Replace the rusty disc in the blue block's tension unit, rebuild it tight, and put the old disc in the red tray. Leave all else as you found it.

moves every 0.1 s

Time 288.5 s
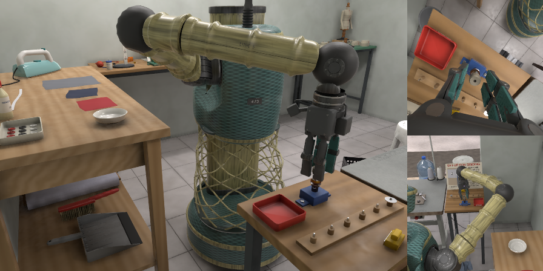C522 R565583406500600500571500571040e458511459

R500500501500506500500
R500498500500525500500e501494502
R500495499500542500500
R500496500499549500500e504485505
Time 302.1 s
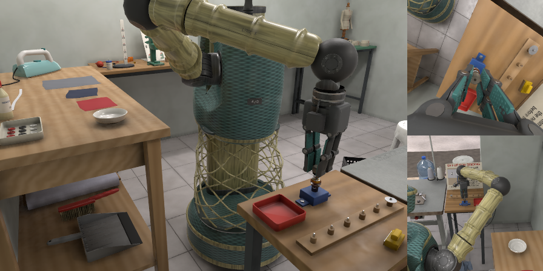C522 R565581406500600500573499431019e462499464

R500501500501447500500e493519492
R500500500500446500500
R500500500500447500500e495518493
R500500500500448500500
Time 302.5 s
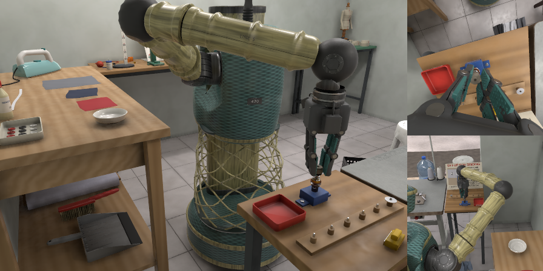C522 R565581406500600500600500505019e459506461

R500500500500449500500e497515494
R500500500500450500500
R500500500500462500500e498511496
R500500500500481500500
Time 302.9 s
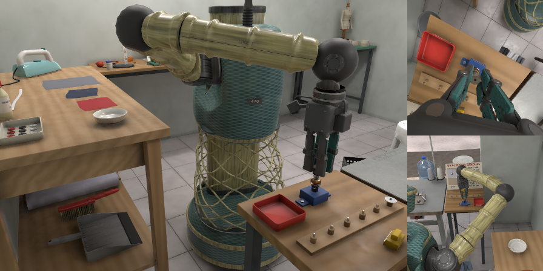C522 R565581406500600500574500567019e457512459

hold
hold
R500500500500501500522
hold
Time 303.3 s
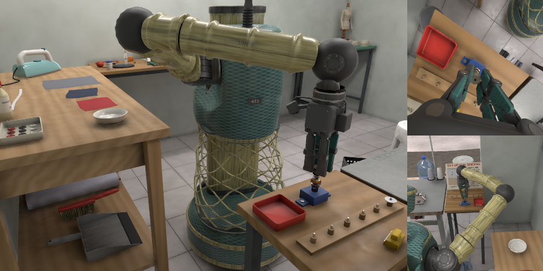C522 R565581406500600500570500571019e457512459

hold
hold
R502500501500504500500
R501500501500521500500
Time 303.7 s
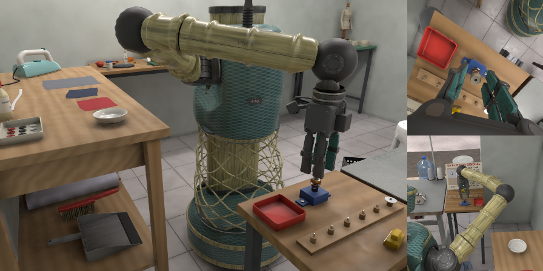C522 R565581406500600500572500569041e457512459

R501500501500539500500e504490503
R500499501500548501500
R500500500500551500500e505487504
R500500500500552500500
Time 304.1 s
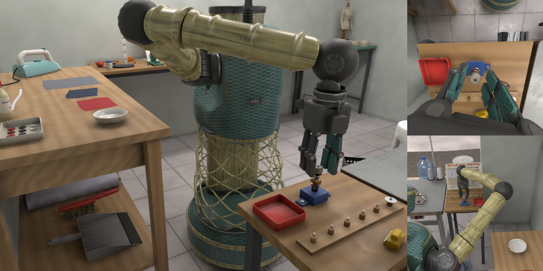C522 R565581406500600500600500510041e459507461

R500500500500553500500e506485505
R501499500500554500500
R500499500500554500500e507483507
R500500501500554500500
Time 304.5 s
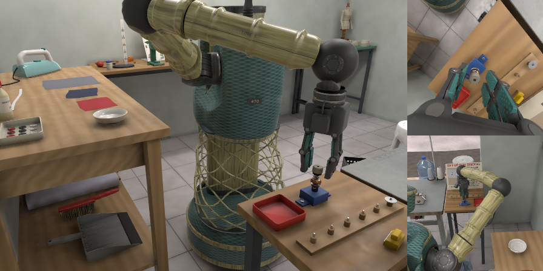C522 R565581406500600500576500435041e462499463

R500500501500553500500e508483507
R500499500500553501500
R500499500500554501500e511482508
R500499500500554500500
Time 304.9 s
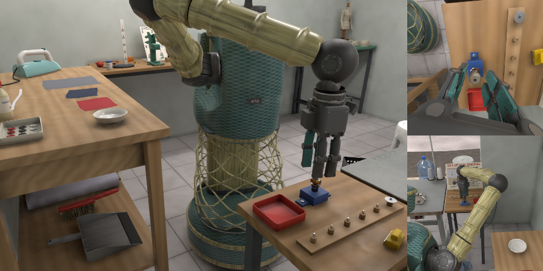C522 R565581406500600500505500400041e466491467

R500500501500555500500e513480510
R500499500499556500500
R501499500499556501500e518478512
R501499500500556501500
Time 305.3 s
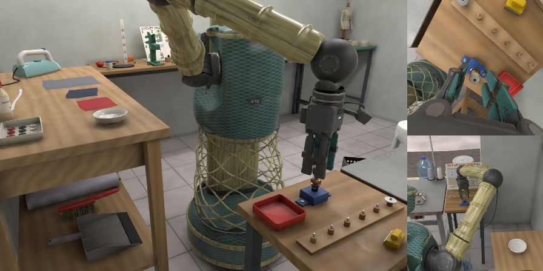C522 R565581406500600500429500429041e473482472

R500500500500557500500
R500500500500559500500e523478515
R500499501500559500500
R500500500500559500500e528479517
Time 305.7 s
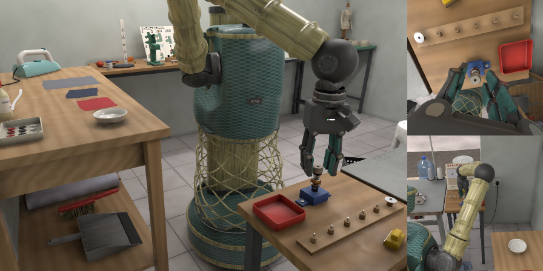C522 R565582406500600500400500509041e484472478

R500499500500559500500
R500499501500559500500e533482518
R500499501500559501500e534483519
R501500500500559501500
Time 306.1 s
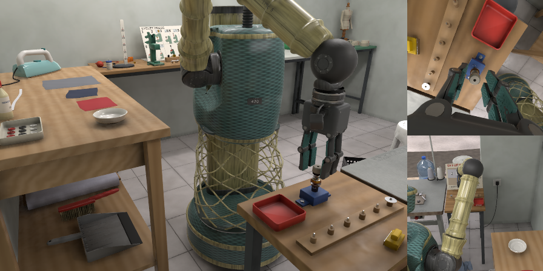C522 R565582406500600500445500584041e498464486

R501500500499559500500e539487520
R500499500499559500500
R499499500500559500500e540492519
R501499500500558500500
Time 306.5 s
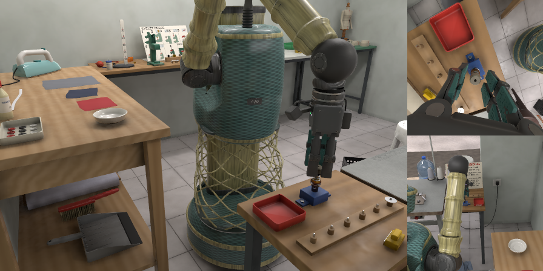C522 R565582406500600500531500595041e515459494

R501500500500556500500e540498518
R500499501500551501469
R500500501500534500500
R501500500500514500500
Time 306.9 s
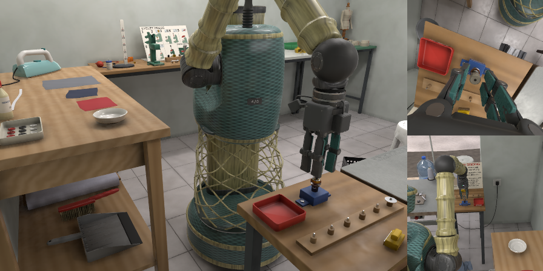C522 R566582406500600500586500552025e531459501

hold
hold
R500500500500485500500e486498494
R500500500500465500500
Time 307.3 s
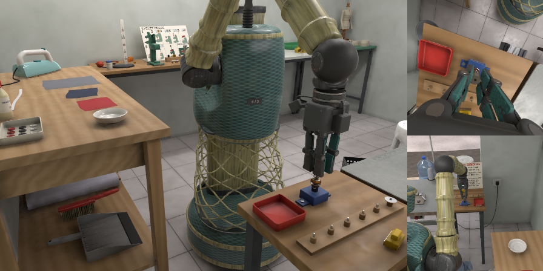C522 R565582406500600500583500556018e529459500

R500500500500451500500e463500484
R500500500500444500500
R500500500500441500500e456505480
R500500500501440500500
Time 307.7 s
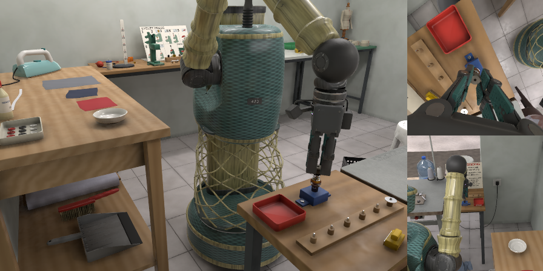C522 R565582406499600499517501599018e513460493

R500500500501441499500e456511478
R500500500501441499500
R500500500501441499500e459517479
R500500500501441500500
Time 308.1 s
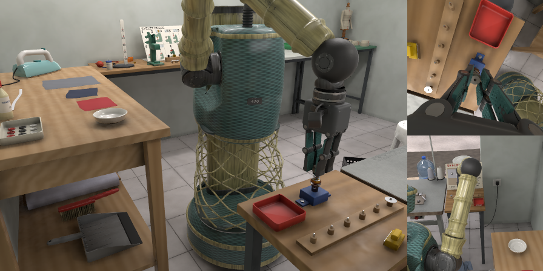C522 R565582406500600499433500574018e496465485

R500500500501441500500e464521479
R500500500501441500500
R500500500501441500500e469524481
R500500500501441500500
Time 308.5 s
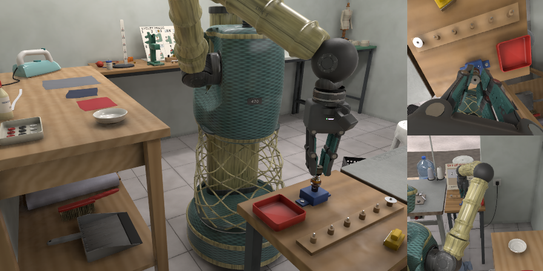C522 R565581406500600499400500495018e481474477

R500500500501442500500e475525483
R500500500501443500500
R500500500501444500500e480524486
R500500500501444500500
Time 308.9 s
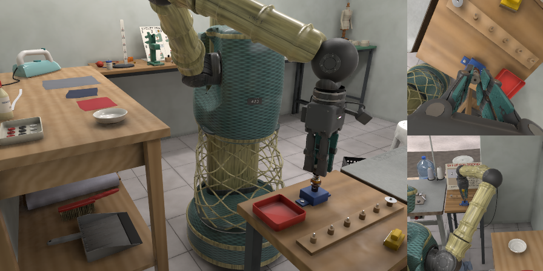C522 R565581406500600499439499421018e472484471

R500500500501444500500e484523488
R500500500501445500500
R500500500501446500500e487521490
R500500500501446500500
